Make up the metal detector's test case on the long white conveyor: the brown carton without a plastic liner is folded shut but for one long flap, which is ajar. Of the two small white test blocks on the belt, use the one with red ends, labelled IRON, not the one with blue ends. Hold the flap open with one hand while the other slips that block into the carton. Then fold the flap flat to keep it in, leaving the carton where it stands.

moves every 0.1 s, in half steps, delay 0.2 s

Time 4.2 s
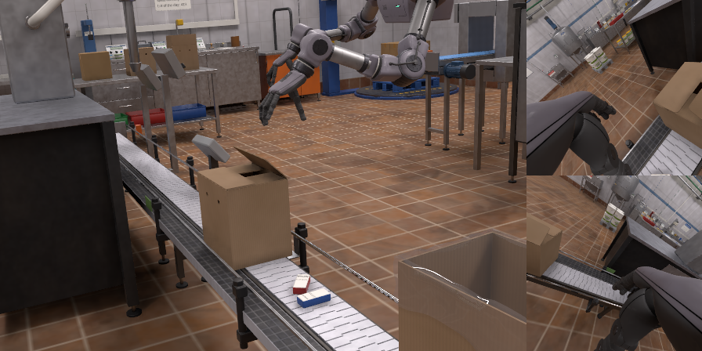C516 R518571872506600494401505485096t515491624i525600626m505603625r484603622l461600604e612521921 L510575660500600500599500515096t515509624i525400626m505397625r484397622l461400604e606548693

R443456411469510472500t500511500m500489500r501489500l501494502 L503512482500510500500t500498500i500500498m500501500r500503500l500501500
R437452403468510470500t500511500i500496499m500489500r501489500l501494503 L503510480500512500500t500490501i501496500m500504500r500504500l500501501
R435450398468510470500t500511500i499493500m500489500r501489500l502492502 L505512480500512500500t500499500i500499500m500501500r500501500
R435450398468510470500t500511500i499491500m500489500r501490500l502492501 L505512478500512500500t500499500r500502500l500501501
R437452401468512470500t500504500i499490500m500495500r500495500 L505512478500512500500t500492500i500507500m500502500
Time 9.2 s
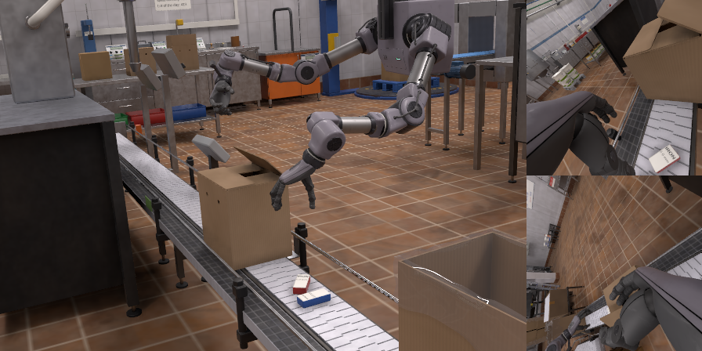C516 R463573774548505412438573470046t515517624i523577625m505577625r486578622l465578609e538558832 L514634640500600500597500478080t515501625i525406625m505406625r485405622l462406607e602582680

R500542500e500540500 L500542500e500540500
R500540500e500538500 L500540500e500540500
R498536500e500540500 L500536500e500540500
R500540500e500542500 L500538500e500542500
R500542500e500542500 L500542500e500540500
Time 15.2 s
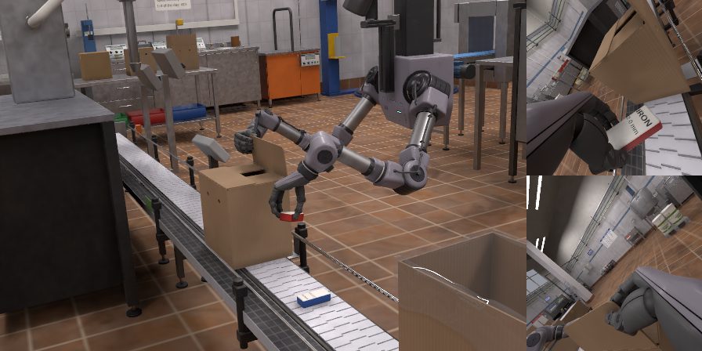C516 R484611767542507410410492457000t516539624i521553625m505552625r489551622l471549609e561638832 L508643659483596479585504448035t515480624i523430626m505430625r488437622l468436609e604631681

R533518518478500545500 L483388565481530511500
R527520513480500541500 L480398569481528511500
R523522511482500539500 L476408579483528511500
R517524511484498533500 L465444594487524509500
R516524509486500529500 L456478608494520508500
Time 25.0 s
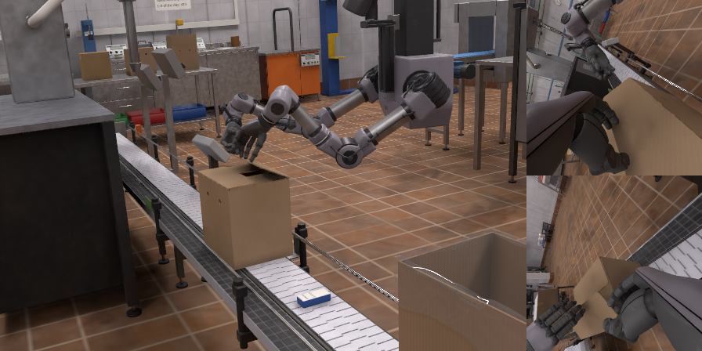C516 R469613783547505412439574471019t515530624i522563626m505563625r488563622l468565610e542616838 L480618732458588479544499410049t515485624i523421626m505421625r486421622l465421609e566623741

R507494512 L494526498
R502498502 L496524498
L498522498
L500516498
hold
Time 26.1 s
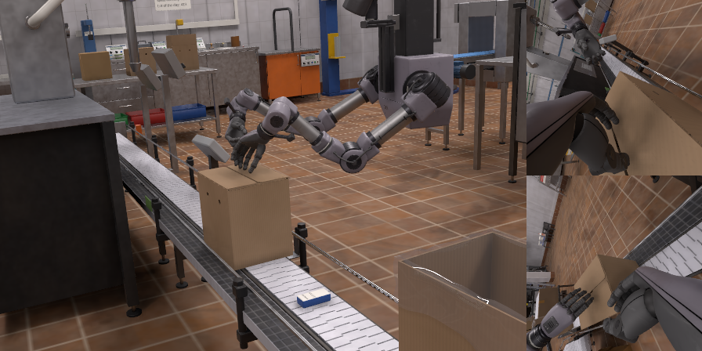C516 R473611790548504412440574471019t515530624i522563626m505563625r488563622l468565610e544619843 L478627732458588479544500410049t515485624i523422626m505421625r486421622l465421609e569626740

Rt500489500i501511500m500511500r499510500l498510500 L502432492t500511500i501489500m500489500r499489500l499494500
Rt500488500i501511500m500511500r499511500l498511500 L509430476498494504500t500511500i501490501m500489500r499489500l499493499
Rt500488500i501511500m500511500r499511500l498511500 L522440453493486510500t500512500i501491501m500489500r499489500l498492497
Rt500488500i501511500m500511500r499512500l498511499 L533450438491482512500t501512499i501492500m500489499r499489500l498491496
Rt500488500i501511500m500511500r499512500l498508499 L536464434491480512500t501511499i501491499m500489500r499489500
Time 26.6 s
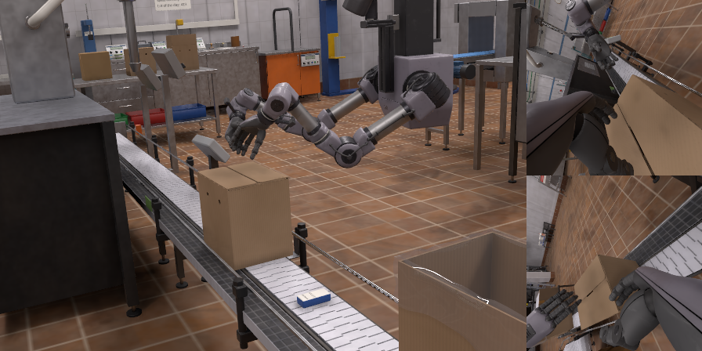C516 R473610790548504412439574471047t515516625i523578626m505578625r487578622l465578610e544619843 L480612728457587476547499412077t514499625i525406626m505407626r485407622l463410609e565621739

Rt500489500i501511500m500511500r499512500l498508498 L533468436491480514500i501493499m500492500r499493500
Rt500489500i501511500m500511500r499511500l498508498 L529472441491482512500t500504499i500495499r500496500l499494497
Rt500489500i501511500m500512500r499511500l498508497 L525476447493484510500l499494497
Rt500489499m500512500r499509499l498509496 L523478451494486508500l499494497
Rt501491499i501506500m500509500r499508499l498508496 L522480455494488508500l499494497
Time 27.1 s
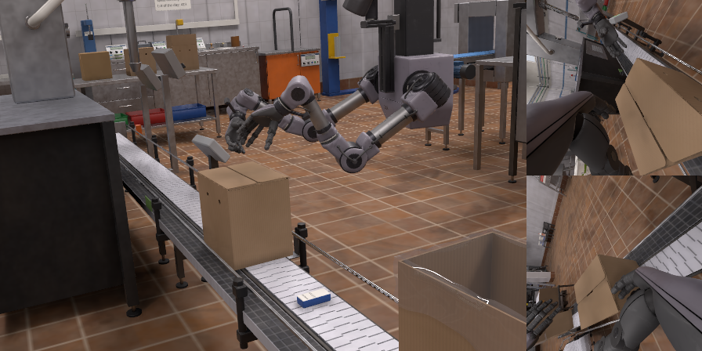C516 R473611790548504412440574471082t515498625i525595626m505595625r485596622l462593608e544619843 L489602710453579462562499421096t515512623i526395625m505394626r484394622l462405607e567624731

Ri501505499r499506500l499506497 L518482463494488508500l499494497
Rl499505497 L513488473
Rr500501500 L505494488498496502500
hold
Rl500499501 L500500502
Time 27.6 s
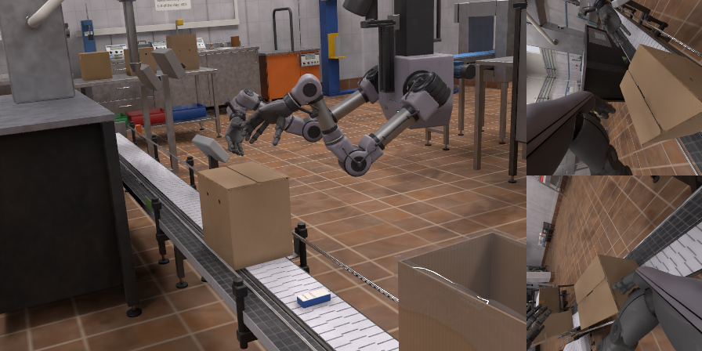C516 R473611790548504412440574471096t515488623i526605625m505606626r484607622l461601604e544619843 L493598700452575454569500427096t515512623i526394624m505394625r484394622l460398603e569626725

hold
Rl500499501
Rl500501499
hold
hold
hold
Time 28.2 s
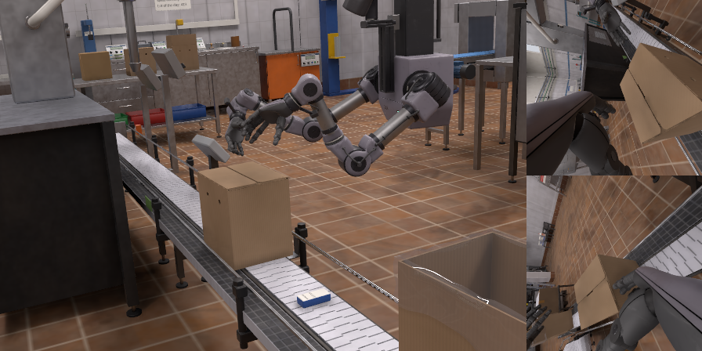C516 R473611790548504412440574471096t515488623i526605625m505606626r484606622l461601604e544619843 L493598700452574453569499428096t515512623i526394624m505394625r484394622l460398603e569626725

hold
hold
hold
hold
hold
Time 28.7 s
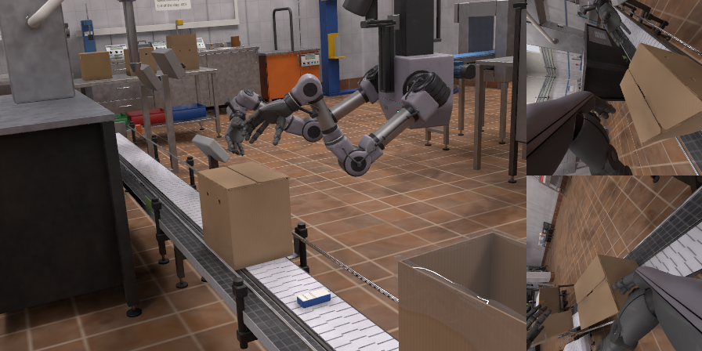C516 R473611790548504412440574471096t515488623i526605625m505606626r484606622l461599605e544619843 L493598700452574453569499428096t515512623i526394624m505394625r484394622l460398603e569626725

hold
hold
hold
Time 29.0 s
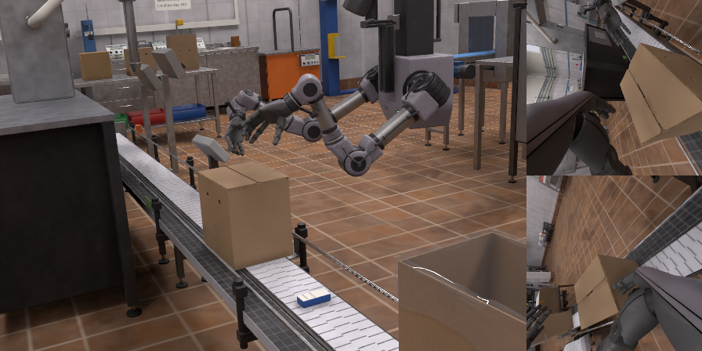C516 R473611790548504412440574471096t515488623i526605625m505606626r484606622l461599605e544619843 L493598700452574453569499428096t515512623i526394624m505394625r484394622l460398603e569626725

hold
hold
hold
hold
hold
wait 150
done
